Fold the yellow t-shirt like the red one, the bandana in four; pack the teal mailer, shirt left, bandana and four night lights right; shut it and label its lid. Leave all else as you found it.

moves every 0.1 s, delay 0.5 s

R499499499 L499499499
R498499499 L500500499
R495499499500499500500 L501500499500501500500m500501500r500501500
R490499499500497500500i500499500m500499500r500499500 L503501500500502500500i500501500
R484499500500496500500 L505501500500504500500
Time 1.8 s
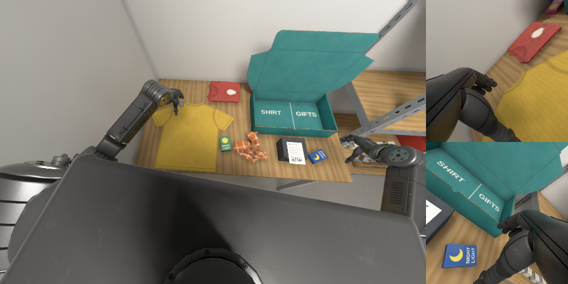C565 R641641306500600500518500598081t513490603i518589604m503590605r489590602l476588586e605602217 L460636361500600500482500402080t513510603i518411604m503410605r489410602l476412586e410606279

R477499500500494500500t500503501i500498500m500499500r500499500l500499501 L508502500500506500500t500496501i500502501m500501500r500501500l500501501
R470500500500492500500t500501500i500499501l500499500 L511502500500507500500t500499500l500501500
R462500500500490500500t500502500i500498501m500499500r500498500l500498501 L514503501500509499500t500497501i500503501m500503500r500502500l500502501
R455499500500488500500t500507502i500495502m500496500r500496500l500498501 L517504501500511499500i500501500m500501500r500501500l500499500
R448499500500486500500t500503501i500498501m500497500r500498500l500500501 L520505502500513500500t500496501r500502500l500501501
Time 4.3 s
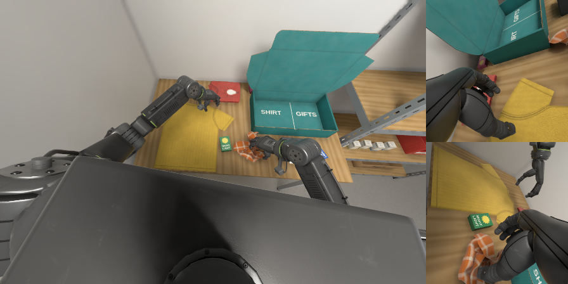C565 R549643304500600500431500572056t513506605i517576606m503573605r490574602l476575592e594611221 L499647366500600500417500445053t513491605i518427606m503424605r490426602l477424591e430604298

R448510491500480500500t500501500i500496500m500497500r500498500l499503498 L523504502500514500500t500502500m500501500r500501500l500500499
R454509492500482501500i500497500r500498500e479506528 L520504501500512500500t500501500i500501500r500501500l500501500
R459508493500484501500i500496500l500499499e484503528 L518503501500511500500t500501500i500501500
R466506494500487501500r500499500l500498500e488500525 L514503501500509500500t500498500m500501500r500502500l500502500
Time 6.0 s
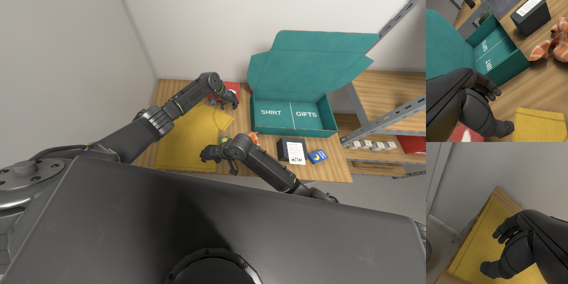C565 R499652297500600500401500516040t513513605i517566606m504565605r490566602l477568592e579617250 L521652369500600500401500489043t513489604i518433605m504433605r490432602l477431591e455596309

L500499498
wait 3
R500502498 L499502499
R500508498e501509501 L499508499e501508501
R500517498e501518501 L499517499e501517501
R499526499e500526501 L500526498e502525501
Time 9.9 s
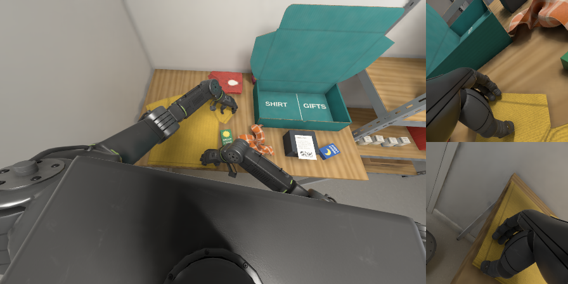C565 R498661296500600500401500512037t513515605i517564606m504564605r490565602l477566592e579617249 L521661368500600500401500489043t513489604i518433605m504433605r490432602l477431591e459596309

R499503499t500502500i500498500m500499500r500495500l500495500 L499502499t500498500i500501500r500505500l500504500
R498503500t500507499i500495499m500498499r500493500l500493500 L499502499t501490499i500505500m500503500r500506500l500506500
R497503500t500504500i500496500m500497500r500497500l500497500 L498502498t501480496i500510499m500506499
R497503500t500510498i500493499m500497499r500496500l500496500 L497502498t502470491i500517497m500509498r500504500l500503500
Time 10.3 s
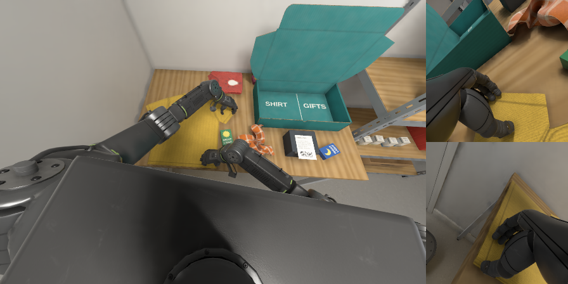C565 R498662296500600500401500512037t513515605i517564606m504564605r490565602l477566592e579617249 L521662368500600500401500489043t513489604i518433605m504433605r490432602l477431591e460596309

Rt501520494i500488497m500494499r500496500 L496502498t502473490i500517496m500510498r500505500l500504500
R498502500t502527490i500484496m500492498r500495500l500496500 L496501499t501487496i500510498m500508499r500506500l500506500
R498502499t502522491i500486496m500492498r500496500l500496500 L496501499t500500502m500505500r500507500l500507500
R498501499t501510496i500492498m500494499r500496500l500495500 L496501498t500505504i500503500r500506500l500507500
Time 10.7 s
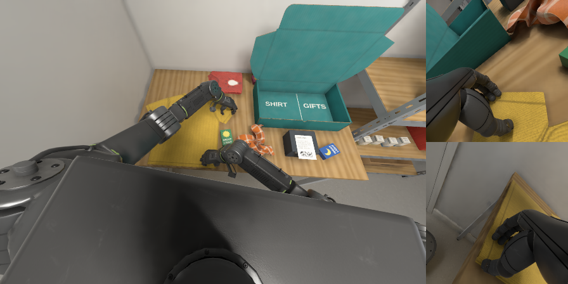C565 R498663296500600500401500512031t513518604i517561605m504562605r490559602l477561592e579617249 L521663368500600500401500489035t513483604i518436605m504435605r490437602l477436591e460596309

R498502499t501508497r500496500l500495500 L496502498t500506504i500502501m500502501r500506500l500506500
R497502499t501506498i499493498m500496500r500496500 L495502498t499507503i500499501
R497502499i499492498m500496500l500497500 L495502498i500499501r500504500l500503500
R497502499t501506499i500493499r500498500 L495502498t499504502m500501501l500503500
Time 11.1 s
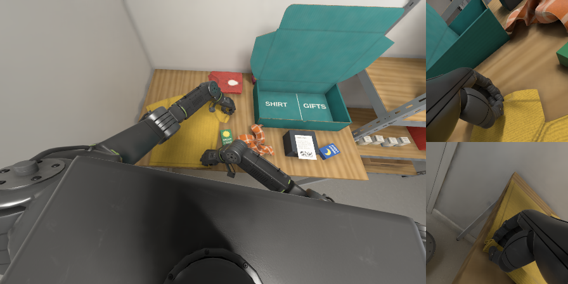C565 R497663296500600500401500512003t514537599i518551603m504555603r490555602l477557592e578618249 L520663368500600500401500489000t514459597i518449603m504446603r490443602l477442592e460596309

R497502500t502512495i500490497m500495499r500498500l500498500 L495503498t500499500i500501500m500502500
R496503500r500497500l500498500 L495503499t500497499i500502500r500501500
Rt502516493i499489496m500495499l500498500 L495503499t501491497i500505499m500503500r500502500
R496502499 L495502499t501488495i499507498m500504499
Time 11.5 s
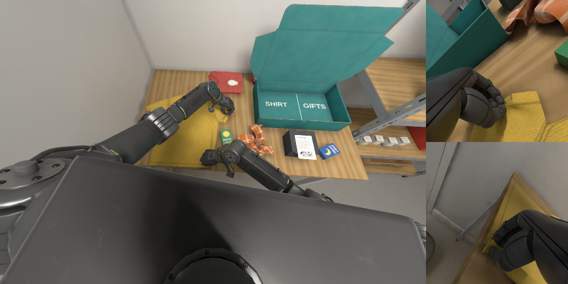C565 R496664296500600501401500512002t514537600i517550604m503552604r490550602l476552592e577618249 L519663368500600500401500489003t514466602i518451604m504448604r490450602l476449592e459597309

Rt502520490i499487495m500494498 L495502498t502482491i499510496m500506498l501501500
R496502500t503521489i500485494m501493497r500498500l501498500 L495502498t503483491i499511496m500505498r500501500l500502500
Rt503522489 L495502499t504484491i500512495m500505498r500501500
R497502500i500484494 L494503499t504485492i500513495r500502500l500502500
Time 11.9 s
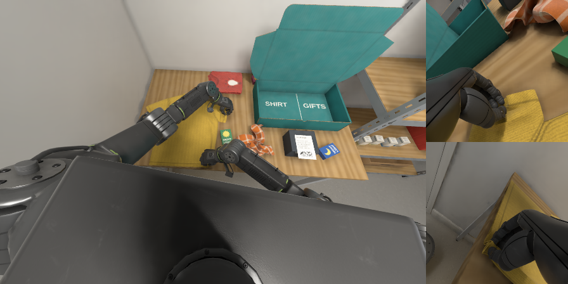C565 R495663297500600500401500512001t514535601i518549604m503550604r490548603l476549592e576618250 L518663368500600500401500489001t513465602i518452604m504450604r490452602l476451592e458597309

R497502499t502522488r500498499l500499500 Lt504485491i499514494
Rt502523488m500492497 L496502498t504485491m500505499r500502500l500502500
R499500500l500499500 L499499499500500500500t500510506i500497502m500498503r500502500l500502500
Ri496485494m500492497r500498500l500499500 Lt501507505i501500501m500501502r500505500l500505500
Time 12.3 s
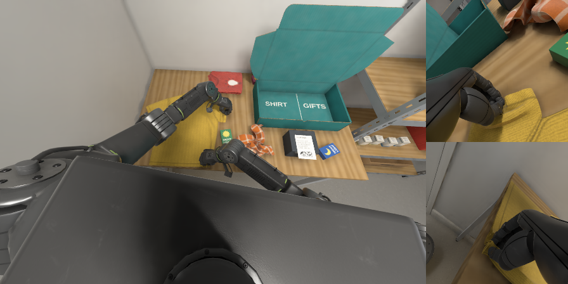C565 R494663297500600500401500512001t514536601i518549604m504549604r490546603l477547592e575618250 L517663368500600500401500489000t512457599i517453604m503454603r490454602l477453592e457598308

R501500500m500491497l500498500 L501500500t501505504i501502501m500503501r500505500l500505500
Rt504524487r500498500 Lt501499501i501503500m500504500r500504500l501504500
Ri497484493 Lt501497501i500503501m500505501
Rm500491496r500498500l500499500 Lt501496500i500504500m500505500
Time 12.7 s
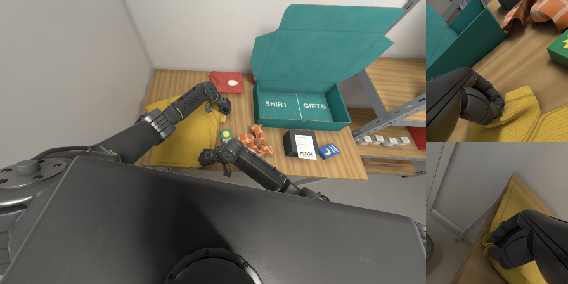C565 R494663297500600500401500512000t513536602i521547604m504549604r490545602l477546592e575618251 L516663368500600500401500489000t512457599i516454604m503455603r490456602l476455592e456598308

Rt505525486i499482492 Li500506499
Rm500491496 Li500506498
L499498499t501498500i500503499m500500499r500498500l499497500
Rl500499500 L499494498m501500499l500497500
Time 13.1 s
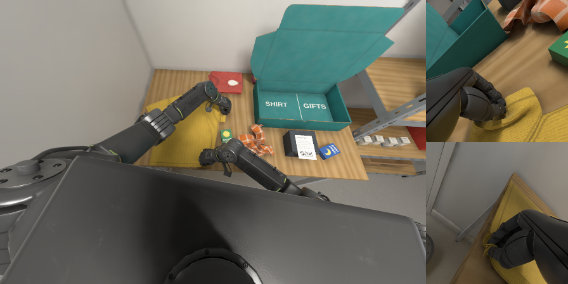C565 R494663297500600500401500512000t513536602i520547605m504548605r490543602l477544592e575618250 L517663368501600500401501489000t512463604i517455605m503457605r490461603l476459592e456598308

L499491498t500505499i500496499m500494500r500492500l500493500
L500489498t500499499i499500500m501499500r500497500l500497500
L500491499t500504499i500495500m500494500r500494500l500494500
L500492499500501500500t501502500i499500500m500498500r500498500l500497500
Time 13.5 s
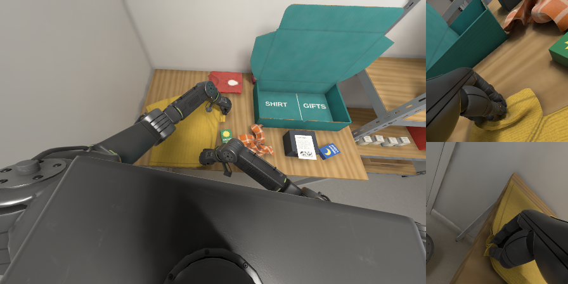C565 R494663297500600500401500512000t512537602i516548605m503547605r490542603l477544592e575618250 L517663368501600500401501489000t512464605i518457606m503460606r490461603l477460592e456598308

L500494499t501507500i500493500m500493500r500493500l500493500
L500494499500501499500t500502500i500499500m500499500r500498500l500498500
L500495499t500506500i500494500m500494500r500494500l500494500
L500496499500501499500t500502500i500499500m500499500r500499500l500499500
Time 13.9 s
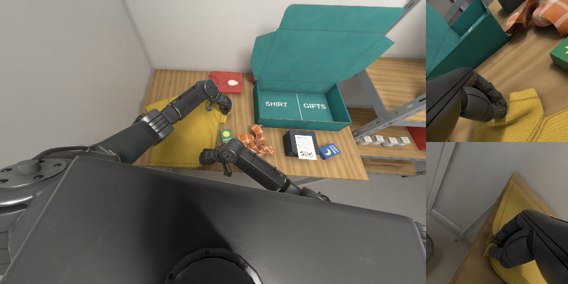C565 R494663297500600500401500512000t512537602i516548605m503547605r490542603l477543592e575618250 L517661368500600500401500489000t512465605i518455606m503456606r490456602l477455592e454598308

L500496499500501499500t500507500i500494500m500494500r500494500l500494500
L501496499t500501500i500499500m500499500r500499500l500499500
L501497499501501499500t500506500i500494500m500494500r500494500l500494500
L501497499501501499500t500501500i500499500m500499500r500499500l500499500
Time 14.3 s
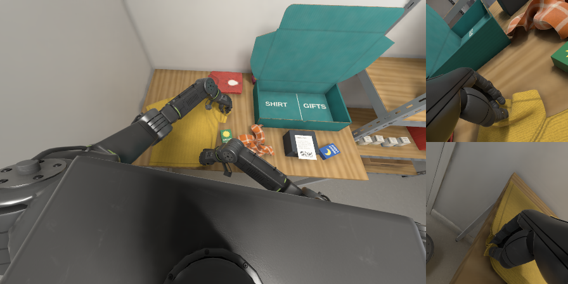C565 R494663297500600500401500512000t512537602i516548605m503547605r490542603l477543592e575618250 L517658368501600500400501490006t513470605i518451606m503451606r490451602l477449592e453598308

L501498499500501499500t500506500i500494500m500494500r500494500l500494500
L501498499500501499500t500510500i500490500m500490500r500491500l500490500
L500499499500501499500t500515500i500485500m500487500r500488500l500485500
L500499499t500514499i500487499m500487499r500489500l501490500
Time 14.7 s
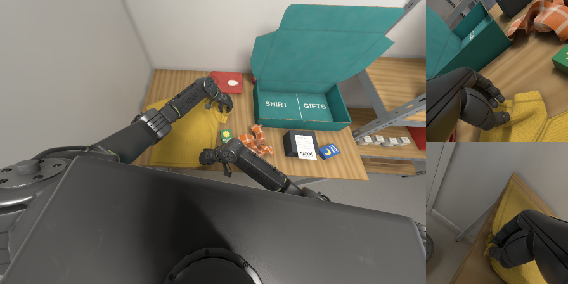C565 R494663297500600500401500512000t512537602i516548605m503547605r490542603l477543592e575618250 L517657368502600500400502491015t513474605i518447606m503447606r490447602l477445592e453598308

Lr500491500
Lt500504500l501499500
Lm500498500l500499500
Ll500499500
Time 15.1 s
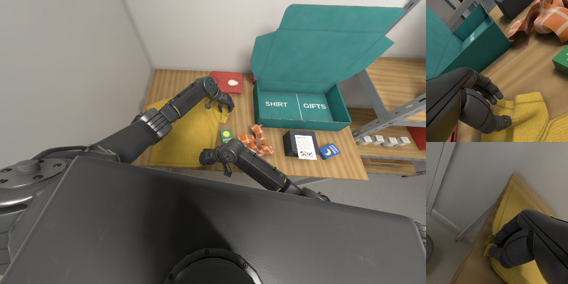C565 R494663297500600500401500512000t512537602i516548605m503547605r490542603l477543592e575618250 L517657368503600500400503492032t512483605i518437606m503438606r490438603l476435592e453598308

L500499498500499500500l500498500
L500499498500498500500
L500499498500496500500
L500498498500493500500
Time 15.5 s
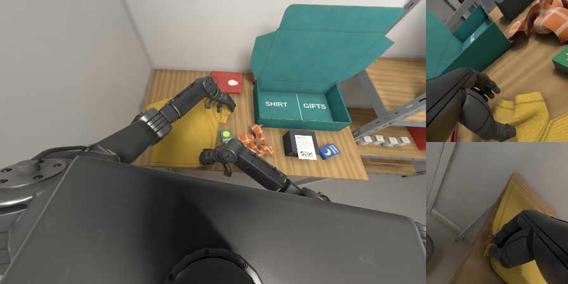C565 R494663297500600500401500512000t512537602i516548605m503547605r490542603l477543592e575618250 L517657368503600500400503493054t512494604i518427605m503427605r490427603l477427592e453598308

L500498497500489500500i500501500m500501500
L500498496500486500500
L500498495500483500500t500498500i500502500l500501500
L501498495500480500500t500499500i500501500r500501500
L501498495500478500500t500498500i500502500
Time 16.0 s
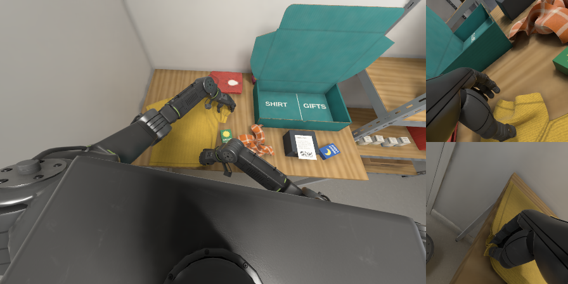C565 R494663297500600500401500512000t512537602i516548605m503547605r490542603l477543592e575618250 L517657368503600500400503491054t512494605i518427605m503427605r490427603l477425592e453598308

L501498495500478500500t500499500i500500501m500501500
L502498495500478500500t500498500i500502500l500501500
L501498496500478500500t500500499i500499500
L501499496500477500500t500498500i500501500m500501500r500501500
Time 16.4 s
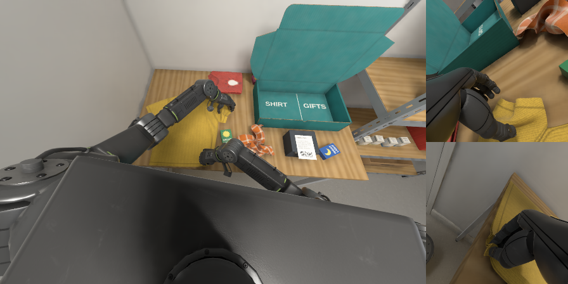C565 R494663297500600500401500512000t512537602i516548605m503547605r490542603l477543592e575618250 L517656367503600501403503476053t512494605i518428605m503428605r490427603l477426592e449601305

L501499496500477501500t500501500i500499500
L501499496500478501500t500500501i500501500
L501500496500478501500t500501500
L501502497500480500500t500499500
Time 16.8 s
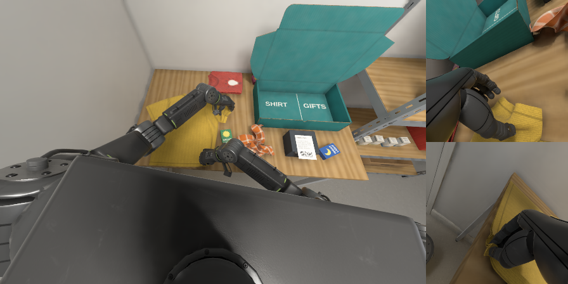C565 R494663297500600500401500512000t512537602i516548605m503547605r490542603l477543592e575618250 L518656366503600501412503453050t513492605i518429606m503428605r490428603l477427592e446605301

L501505497500481500500
L501508497500483500500
L500510497501484500500
L500511497501487501500
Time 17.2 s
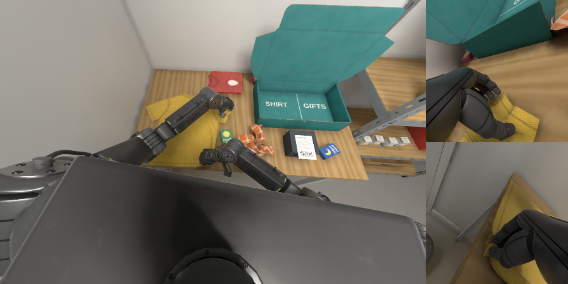C565 R494663297500600500401500512000t512537602i516548605m503547605r490542603l477543592e575618250 L518656365502600501427502431050t513492605i518429605m503429605r490429603l477427592e447609296

L500511497501489501500
L500508498500492500500
L500506499500494500500
hold
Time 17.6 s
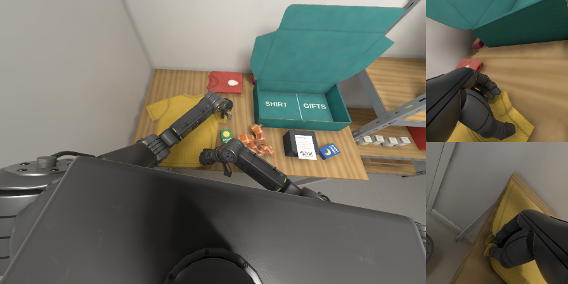C565 R494663297500600500401500512000t512537602i516548605m503547605r490542603l477543592e575618250 L518657364502600501445502417049t513491605i518430605m503429605r490429603l477427592e451612292

L500502499
hold
hold
hold
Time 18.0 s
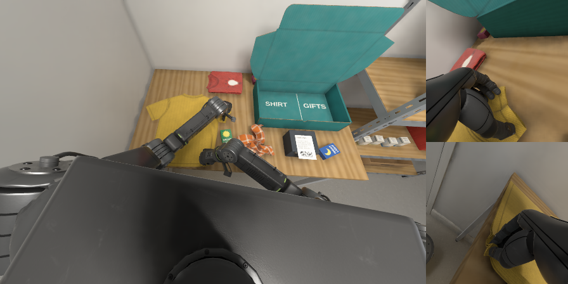C565 R494663297500600500401500512000t512537602i516548605m503547605r490542603l477543592e575618250 L518661363501600502457502410049t513491605i518430605m503429605r490429603l477427592e454613289

hold
L500500500
L500502500
L500504499
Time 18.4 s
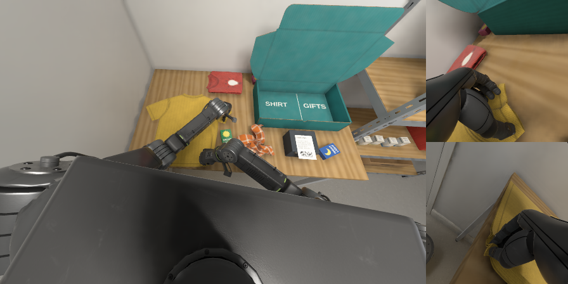C565 R494663297500600500401500512000t512537602i516548605m503547605r490542603l477543592e575618250 L518662363501600502460502409049t513491605i518430605m503429605r490429603l477427592e455614288

L500504499
L500505499
L500504499t500498500i500502500m500503500r500503500l500502500
L499504499t501493500i500504500m500502500r500506500l500506500
Lt501484498i500508499m500504499
Lt502479497i500510499m500505500r500504500l500504500
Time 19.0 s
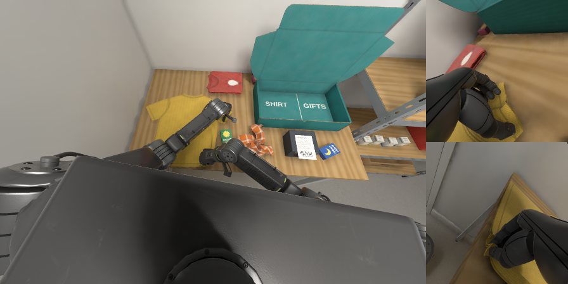C565 R494663297500600500401500512000t512537602i516548605m503547605r490542603l477543592e575618250 L518663363501600502460502409049t513491605i518430605m503429605r490429603l477427592e455613288

Lt502479496i500510499m500506500r500504500l500504500
Lt501489498m500506500r500506500l500506500
Lt500498500m500505500r500506499l500506500
Lt500504501i500501500m500502500r500503500l500502500
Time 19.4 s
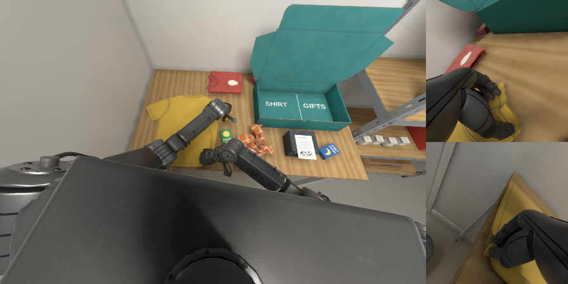C565 R494663297500600500401500512000t512537602i516548605m503547605r490542603l477543592e575618251 L519663364501600502459502409045t512490605i518433605m503431605r490433603l477432592e456613289

Lt499510503i500496501m500499501r500498500l500498500
Lt499513502i500494501m500497501r500495500l500495500
Lt499512502i500494501
Lt500512502i500494501
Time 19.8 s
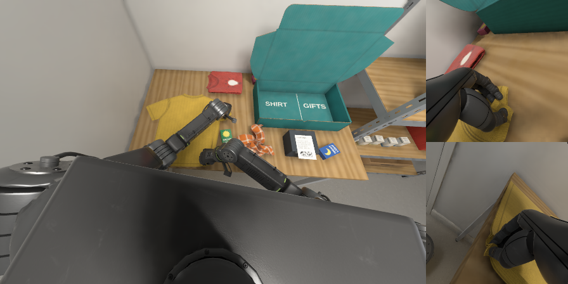C565 R494663297500600500401500512000t512537602i516548605m503547605r490542603l477543592e575618251 L519663364501600502459502409017t514470601i518442604m503438604r490439603l477438592e456613289

Lt500511502m500498501
L499504499t500511501i500497500
Lt500504501i500501500m500501501r500502500l500502500
L499504498t501500500m500501500l500501500
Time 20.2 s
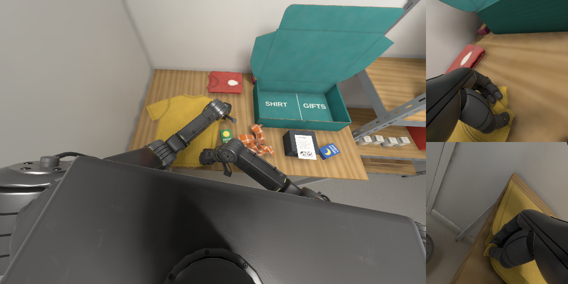C565 R494663297500600500401500512000t512537602i516548605m503547605r490542603l477543592e575618251 L519663364501600502459502409025t513477603i518440605m503438605r490437602l477436592e456614289

Lt501494499i500504499m500502499r500506500l500505500
Lt501489498i500506499m500503499
L499503499t501485497i500508499m500504499l500504500
Lt502479494i500511498m500505499
L499503499t502478492i500512497m500507499r500503500l500503500
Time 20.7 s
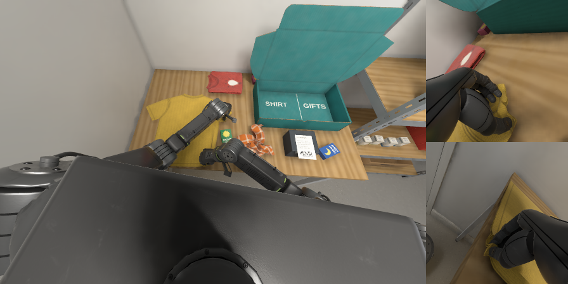C565 R494663297500600500401500512000t512537602i516548605m503547605r490542603l477543592e575618251 L519663364501600502460502409034t512483604i518436605m503437606r490436602l477435592e456613289

Lt502486494i500510497m500506499r500504500l500504500
Lt501495499i500506499r500505500l500505500
L499503499t500500501i499504500m500502500r500504500l500504500
Lt500503502i499502500m500501501r500503500l500503500
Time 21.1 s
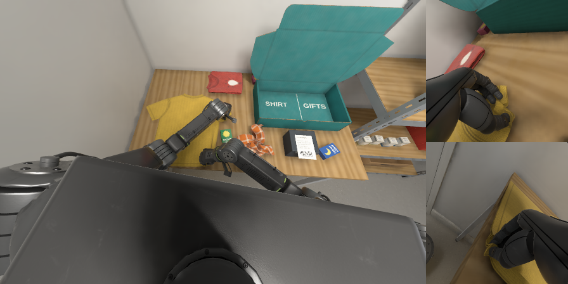C565 R494663297500600500401500512000t512537602i516548605m503547605r490542603l477543592e575618251 L519663364501600502459502409021t513474603i518442605m503440604r490442602l477440592e456613289

L500504499t500505502i500501500r500503500l500502500
L499504498t500505502l500502500
Lt500505502i500499501r500501500l500500499
Lt499508503m500500502r500498500l500498500
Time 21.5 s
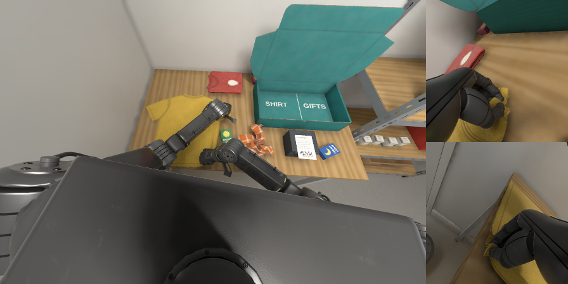C565 R494663297500600500401500512000t512537602i516548605m503547605r490542603l477543592e575618251 L519664364501600502460502409002t514461599i518448604m503445603r490446602l477444592e456614288

Lt500503502i500498501m500499501r500500499l501500500
Lt500496499i500502500m500501500r500501500l500501500
Lt501491497i500505499m500503499r500502500l500503500
L499504499t501490496
Lt502486494i500508497m500504499r500501500
Lt502484493i500509497m501505499r500501500
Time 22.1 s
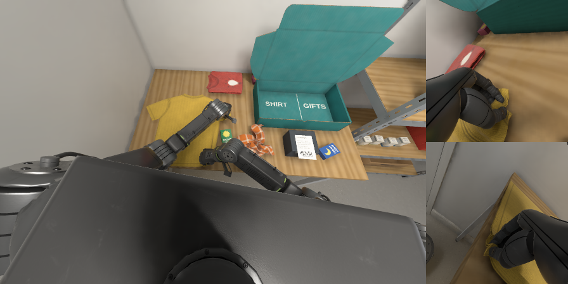C565 R494663297500600500401500512000t512537602i516548605m503547605r490542603l477543592e575618251 L519663364501600502460503409008t513468603i517448604m503447605r490449602l477447592e456614289

L499503498t503479489i499512495m501506498
Lt503478488i499513495m500507498r500501500l500501500
Li499514495r500501500
L499504499r500501500l500501500
Lt503477487i499515494m501507497r500502500l500501500
